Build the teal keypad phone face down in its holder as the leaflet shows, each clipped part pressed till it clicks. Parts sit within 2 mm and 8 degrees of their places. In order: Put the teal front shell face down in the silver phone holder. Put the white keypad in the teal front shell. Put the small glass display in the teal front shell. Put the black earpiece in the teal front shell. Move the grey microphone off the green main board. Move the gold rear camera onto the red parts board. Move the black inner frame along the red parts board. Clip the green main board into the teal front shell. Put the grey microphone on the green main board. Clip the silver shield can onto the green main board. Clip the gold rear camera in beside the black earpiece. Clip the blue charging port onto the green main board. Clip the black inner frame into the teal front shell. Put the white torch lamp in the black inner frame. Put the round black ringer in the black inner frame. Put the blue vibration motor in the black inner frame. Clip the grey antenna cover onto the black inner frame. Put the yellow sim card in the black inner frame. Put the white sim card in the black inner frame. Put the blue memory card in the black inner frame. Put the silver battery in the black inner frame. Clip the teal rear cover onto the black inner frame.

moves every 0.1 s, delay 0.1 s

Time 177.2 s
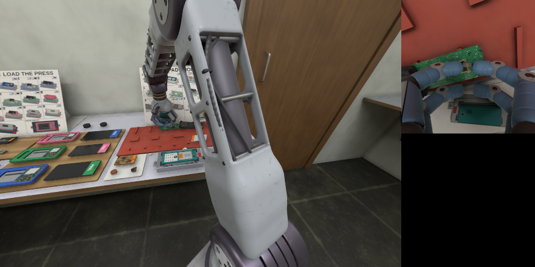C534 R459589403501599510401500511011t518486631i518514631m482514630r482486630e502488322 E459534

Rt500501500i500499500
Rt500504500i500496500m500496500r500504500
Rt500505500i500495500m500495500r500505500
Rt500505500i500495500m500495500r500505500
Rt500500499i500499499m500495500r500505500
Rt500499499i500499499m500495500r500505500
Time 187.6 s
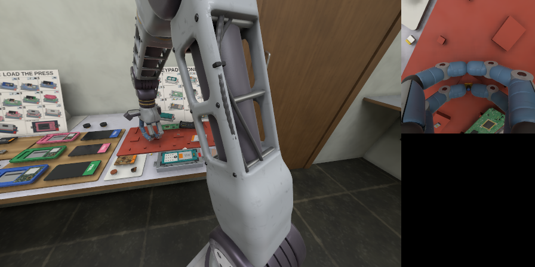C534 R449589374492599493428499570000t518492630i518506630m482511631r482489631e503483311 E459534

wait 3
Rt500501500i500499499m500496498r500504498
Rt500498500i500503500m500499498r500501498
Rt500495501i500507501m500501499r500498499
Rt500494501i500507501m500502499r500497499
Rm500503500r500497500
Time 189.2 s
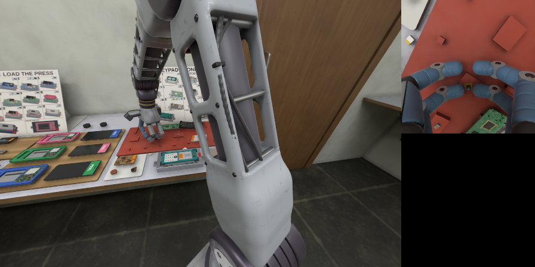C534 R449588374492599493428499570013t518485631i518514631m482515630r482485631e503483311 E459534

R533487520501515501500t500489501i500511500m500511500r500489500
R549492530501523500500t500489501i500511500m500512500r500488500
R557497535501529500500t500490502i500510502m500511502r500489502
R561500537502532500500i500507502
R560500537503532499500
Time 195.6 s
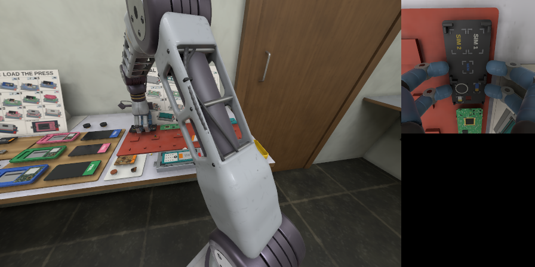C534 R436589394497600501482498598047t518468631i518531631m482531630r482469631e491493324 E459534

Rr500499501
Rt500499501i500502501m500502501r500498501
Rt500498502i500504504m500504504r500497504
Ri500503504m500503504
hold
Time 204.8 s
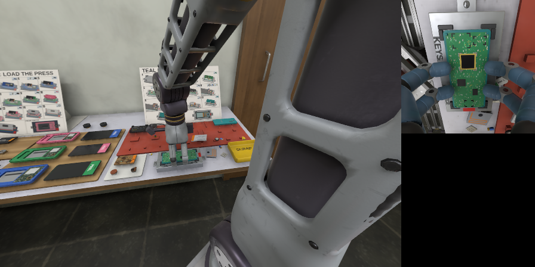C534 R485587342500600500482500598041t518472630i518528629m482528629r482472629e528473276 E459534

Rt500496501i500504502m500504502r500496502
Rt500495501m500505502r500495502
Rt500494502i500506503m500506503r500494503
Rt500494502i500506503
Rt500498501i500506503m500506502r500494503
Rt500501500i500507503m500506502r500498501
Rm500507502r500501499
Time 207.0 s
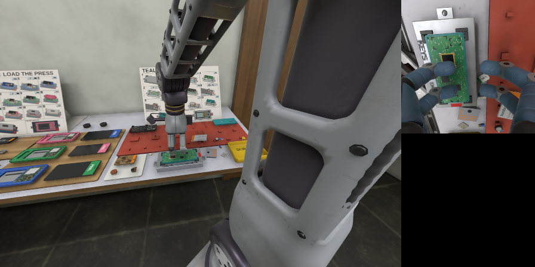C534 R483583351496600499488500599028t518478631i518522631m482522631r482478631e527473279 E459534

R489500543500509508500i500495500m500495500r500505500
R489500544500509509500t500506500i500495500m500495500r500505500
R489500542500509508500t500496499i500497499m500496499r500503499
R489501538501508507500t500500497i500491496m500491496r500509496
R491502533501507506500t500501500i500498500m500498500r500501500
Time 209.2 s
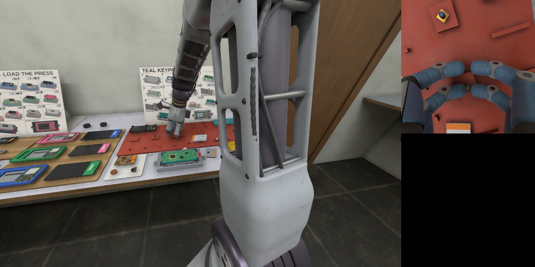C534 R473589383476597503510499599007t518488630i518511630m482511630r482489631e517478306 E459534

Rt500502500i500498500m500498500r500502500
Rt500505500i500495500m500495500r500505500
hold
Rt500504500i500495500m500495500r500505500
Rt500499500i500499500m500499499r500501499
Rt500501499i500497498m500496497r500505497
Rr500504497
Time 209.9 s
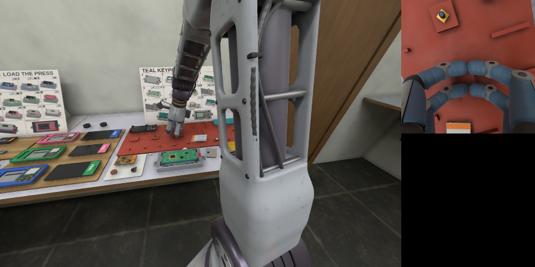C534 R473589383476597503510499599000t518492631i518507631m482509631r482491632e517478306 E459534

Rt500503497i500495496m500493495r500507495
Rt500501499i500498498m500495497r500505497
Ri500499499m500496498r500504498
R500499500
R500497500
R500493500
R500490500
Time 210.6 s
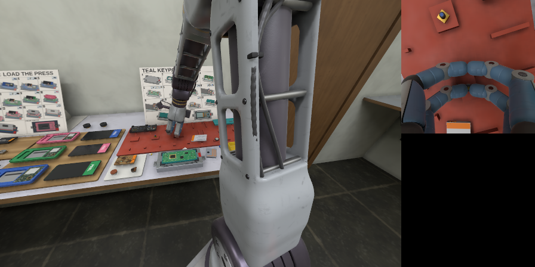C534 R473588383476597503510499599000t518493630i518506629m482509631r482491631e517478306 E459534

R500492500
hold
hold
R500495497500498500500
R500490493500493500500
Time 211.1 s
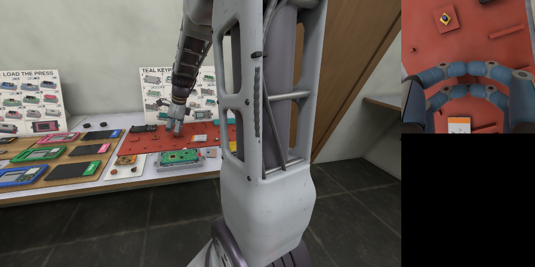C534 R473586382476597503510499599000t518493630i518506629m482509631r482491631e517478305 E459534

R499490483500481500500
R499494474500470500500
R499497468500462500500
R500499468500460500500
R499500470499459499500
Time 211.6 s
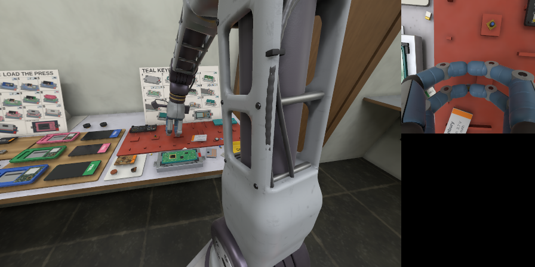C534 R473582371477597493466499594000t518493630i518506629m482509631r482491631e519476300 E459534

R499500471499459499500
R498501471499459500500
R499500471500459500500
R498500470500459500500
R499499469500459500500
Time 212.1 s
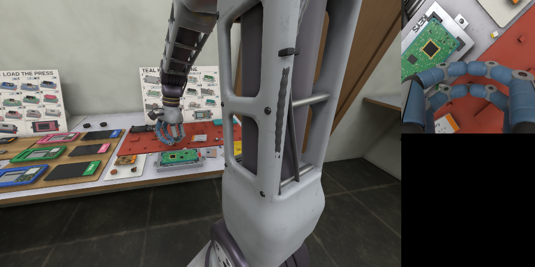C534 R473582356488597480413499549000t518493630i518506629m482509631r482491631e518476296 E459534

R499500468500460500500
R499500468500462500500
R499501473500469500500
R499502479499479500500
R500502489499489499500
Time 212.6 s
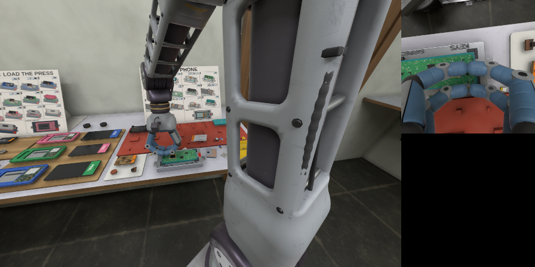C534 R473582341501597477401499488000t518493630i518506629m482509631r482491631e519474289 E459534

hold
hold
hold
R499502500
R499504501499500501500
R499505501
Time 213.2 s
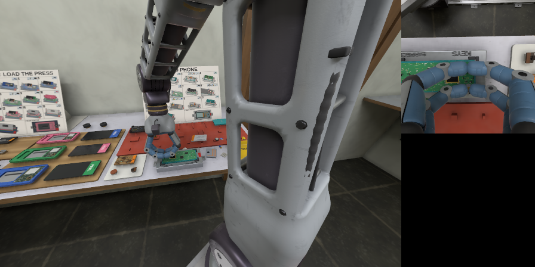C534 R473583339504597477402499482000t518493630i518506629m482509631r482491631e519474288 E459534

R500505501499501500500
R500504500
hold
hold
R500500500
hold
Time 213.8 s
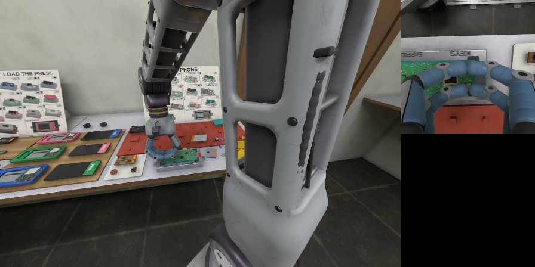C534 R473585339503597476401499483000t518493630i518506629m482509631r482491631e518475290 E459534

R500499499500500501500
R500500499500500502500
hold
R501502500
hold
R500501500
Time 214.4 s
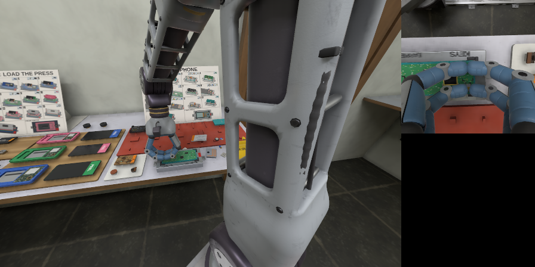C534 R473585339501597476402497483000t518493630i518506629m482509631r482491631e519474289 E459534

hold
hold
hold
Rt500499500i500500499m500498498r500502498
Rt500497501i500503501m500500499r500500499
Rt500496501i500505501m500502500r500498500
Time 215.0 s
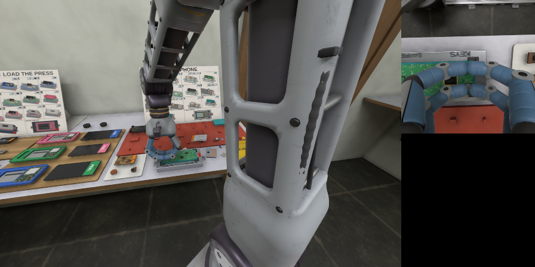C534 R473585339501597476402497483000t518493630i518506629m482509631r482491631e518474289 E459534

Rr500497500
Rm500502500
Rr500499500
hold
hold
R503495501500502500500t500497500i500503500m500503500r500497500
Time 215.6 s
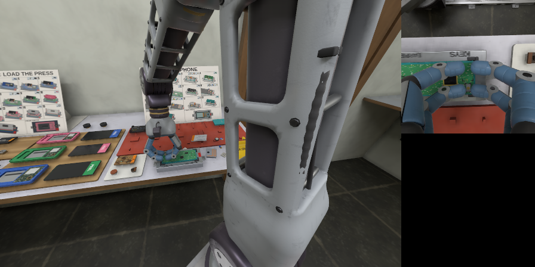C534 R473585339501597476402497483007t518489631i518511630m482511630r482489631e518474290 E459534

R508491501500505500500t500493500i500507500m500507500r500493500
R520491503500512500500t500493500i500508500m500508500r500492500
R533495506501520500500t500495500
R545498508502529499500
R551499509502536499500i500501500r500499500
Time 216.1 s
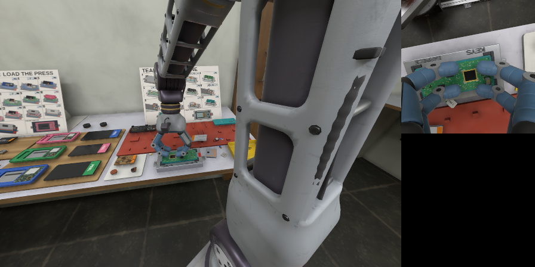C534 R482582341496597477400497503022t518481631i518519631m482519630r482481631e523474285 E459534

R553500509502539498500
R553501509502540498500
R553502509502540497500
R552503509501539497500
R548507508501534497500
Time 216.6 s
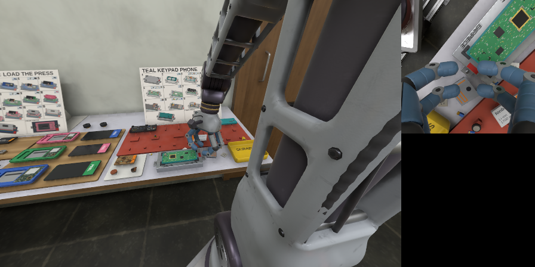C534 R508583346485598486425498566023t518480631i518520631m482520630r482480631e529473275 E459534

R540513507501528497500
R526516504500518498500
R513516503500510498500
R504510501
hold
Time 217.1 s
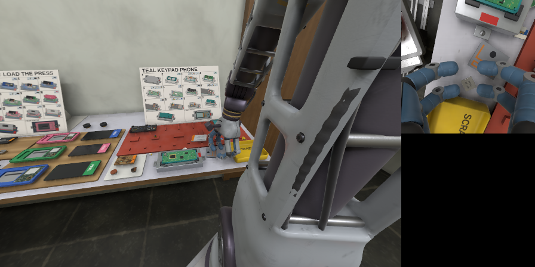C534 R523589348484598492453500588023t518480631i518520631m482520630r482480631e529473276 E459534

hold
R500500500500500500500
hold
R500502500
R499504501
R499506501
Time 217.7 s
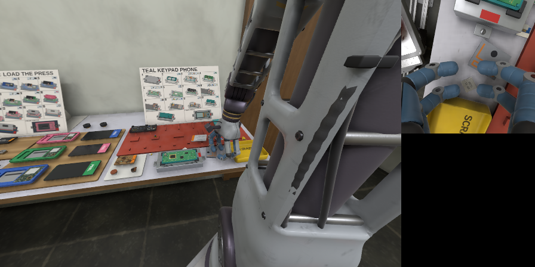C534 R523590348484598492453500588023t518480631i518520631m482520630r482480631e529473277 E459534

R499506501
R500506501
R500505500
R500503500
hold
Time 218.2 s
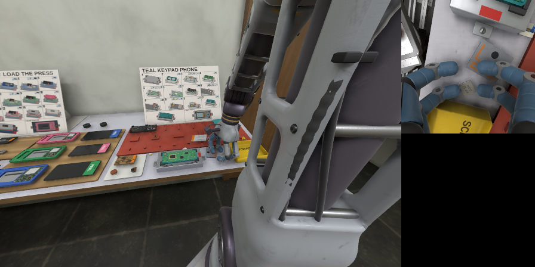C534 R522592349484598492453500588023t518480631i518520631m482520630r482481630e529473280 E459534

R500501500t500503500i500498500m500498500r500502500
Rt500506500i500495500m500495500r500505500
hold
Ri500495500m500498500r500504501
Rt500499499i500499499m500497498r500502499
Rt500500498i500497497m500494496r500505497
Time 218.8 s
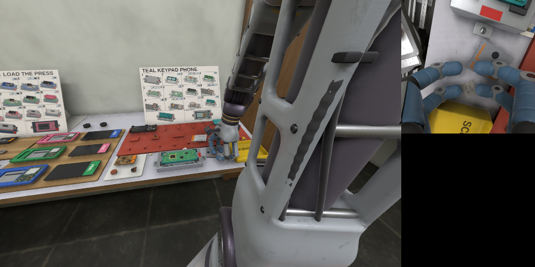C534 R522593349484598492453500588013t518486631i518515631m482518631r482483630e529473280 E459534

Rt500504497i500493496m500490495r500509496
Rt500504498m500492497
hold
Rt500501500
hold
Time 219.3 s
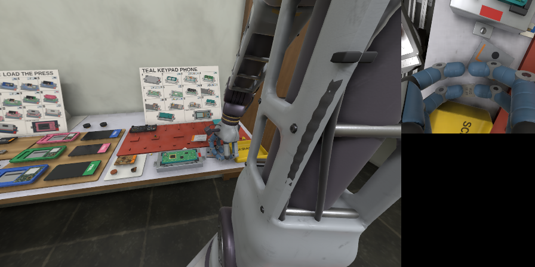C534 R522593349484598492453500588002t518489628i518508627m482515630r482485630e529473280 E459534

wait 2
R500499500m500492496
R500496500t500497503i500506504m500497501r500502501
R500493500r500503501
R500491500t500498502m500497500
R500493500m500497499r500504499
Rm500496499
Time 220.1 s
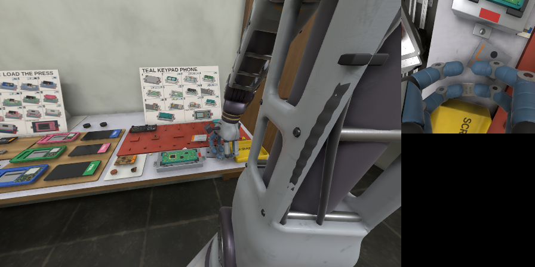C534 R522590349484598492453500588009t518487631i518512630m482515632r482485632e529473278 E459534

Rr500504498
Rm500495498
Rr500505497
R500499500m500495497
R500493500500499500500m500494497
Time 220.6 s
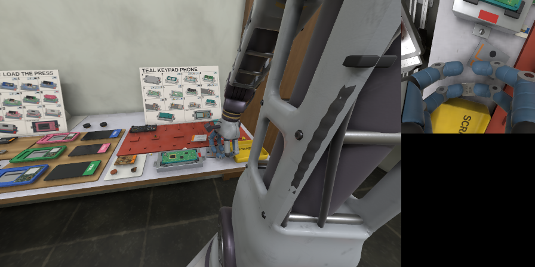C534 R522589349484598492453500588010t518487631i518513630m482515632r482485632e529473277 E459534

R498486500500496500500m500494496r500506497
R491484499500482501500
R484486498500468501500m500493496r500507496
R480490498500460501500m500493496
R479493498500458501500
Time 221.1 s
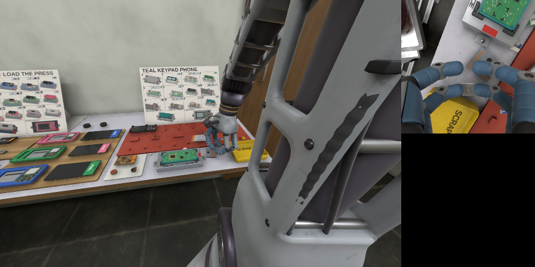C534 R519584348486598489434499575010t518487631i518513630m482515632r482485632e529473275 E459534

R479496498499458501500m500492495r500508495
R480498497499458501500
R480499497499459501500
R481499497499459501500m500491495r500509495
R481499497499459500500
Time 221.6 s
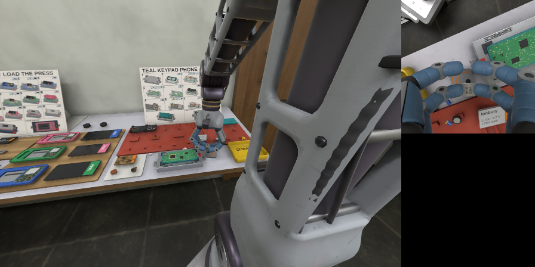C534 R509582347496598481401498512010t518487631i518513630m482515631r482485631e528473279 E459534

R481500497499459500500
R481500497499458500500m500490494r500510494
R481500497498458500500
R481500496498459500500m500489494
R481500496499459500500r500511494
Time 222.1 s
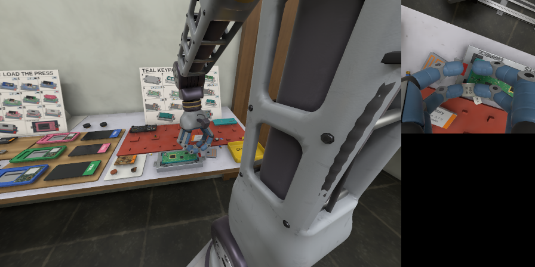C534 R500581345511598482418498442010t518487631i518513630m482515631r482485631e526473282 E459534

R481500496499459500500
R480500496499459500500m500488493r500511493
R479501496499459500500r500512493
R479501496499460500500
R481503496500464499500m500487493
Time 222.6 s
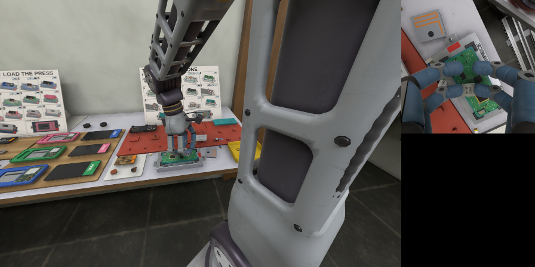C534 R491581343521597492477497403010t518487631i518513630m482515631r482485631e524473282 E459534

R484505497500472500500r500513493
R491504498500484500500
Rm500486492r500513492
Rr500514492
hold
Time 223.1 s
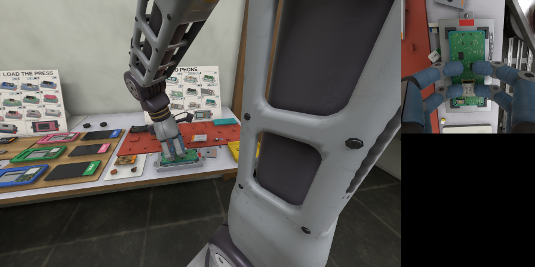C534 R484583342524597501517496402010t518487631i518513630m482515631r482485631e523473282 E459534

hold
R500501500501500499500m500485491r500515491
R500503500502499497500
R500505500502499497500
R500505500m500484491r500516491
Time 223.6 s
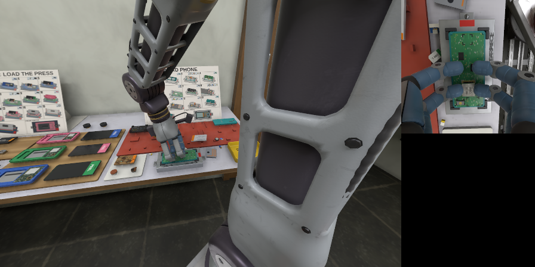C534 R485584342526596503518498402010t518487631i518513630m482515631r482485631e523473282 E459534

R500503500
hold
Rm500483490r500517490
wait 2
R500503500m500482490
R500504500
R500505500m500482489r500518490
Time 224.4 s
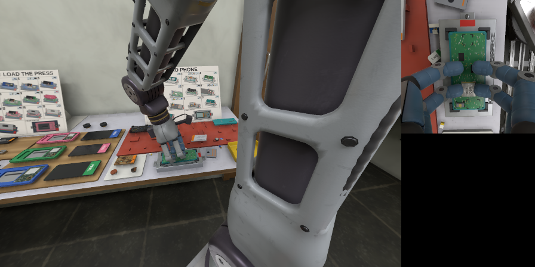C534 R485585343527596503518498402010t518487631i518513630m482515631r482485631e522473283 E459534

R500507499m500481489
hold
Rr500519490
R499505500m500480489
Rr500520490
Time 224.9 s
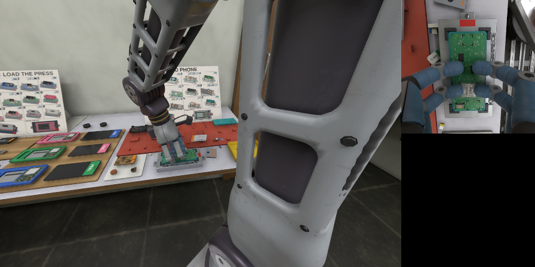C534 R485585343526597503518498402010t518487631i518513630m482515630r482485630e522473283 E459534

hold
Rm500479489
R499503500r500521490
R499501500t500497500i500503500m500481489r500518490
Rt500494500i500506500m500485490r500514491
Rt500494500i500506500m500487490r500512491
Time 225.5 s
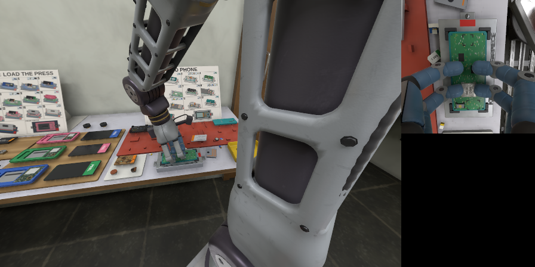C534 R485585343526596503518498402011t518486631i518514630m482515631r482485631e522473283 E459534

Rr500511491
Rm500488491r500510492
Rm500489492r500510493
Rm500490493r500509494
Rm500491493r500508494
Rm500492494r500508495
Rr500507496
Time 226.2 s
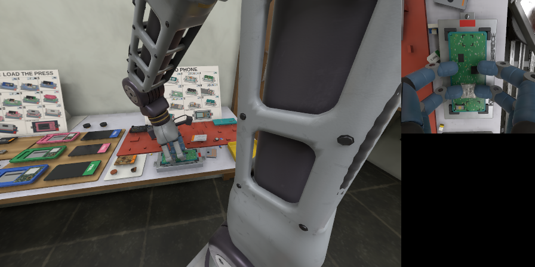C534 R485585343527596503518498402023t518480631i518520631m482515629r482484628e522474283 E459534

Rm500493496r500506497
Rm500494496r500505497
Rm500495497r500504498
hold
Rm500496498r500503499
Rm500497498r500502499
Rm500498499r500501500
Rm500499499
Rr500499500
Rm500501500r500499501
R500499500r500497501
Rm500502501r500496502
Rm500503502
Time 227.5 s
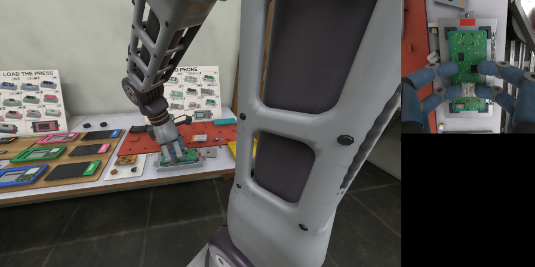C534 R485585342527596503518498402023t518480631i518520631m482516628r482483629e522473283 E459534

Rm500503502
hold
hold
R498495501500501500500t500503500i500498500m500498500r500502500
R496490505500504501500t500506500i500495500m500495500r500505500
R487490515500511502500
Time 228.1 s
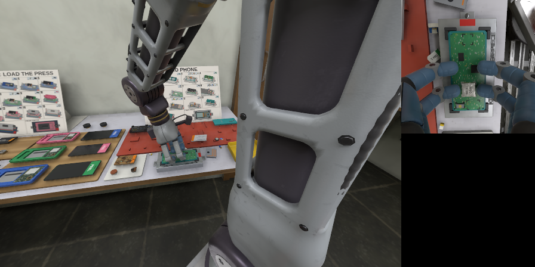C534 R484584343527596503518498402022t518481631i518519631m482519630r482481630e522473283 E459534

R478494525500519503500t500500499i500498499m500499499r500501499
R469498535500529505500t500502499i500496498m500496498r500504498
R465499541501535506500t500501500i500499500m500499500r500501500
R462500544502538506500t500499500i500498500m500498500r500502500
R463501543503538506500t500500501i500500501m500501501r500499501
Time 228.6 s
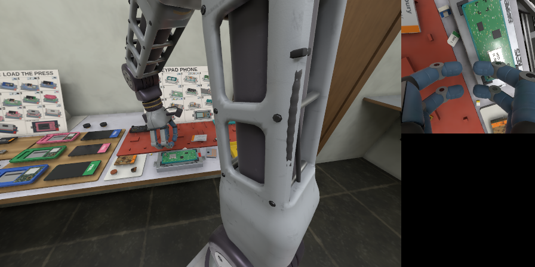C534 R472581356520598494480498402012t518486630i518514629m482514629r482486629e513476295 E459534

R466504538504534506500t500501500i500499500m500499500r500501500
R471508533504528505500t500504498i500496498m500496498r500504498
R481511521503518503500t500501500i500500501m500500501r500500501
R490513512502510502500t500499501
R496509504501504501500
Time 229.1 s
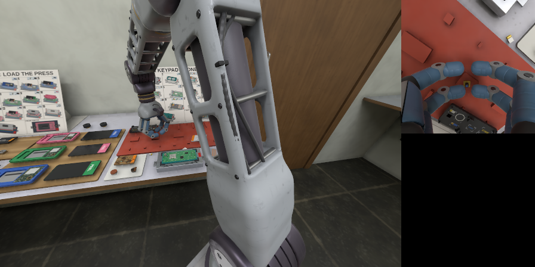C534 R456584373508599492433499426008t518488629i518512629m482512629r482488629e503482310 E459534

hold
Ri500501500
hold
hold
R501501500
R501504500
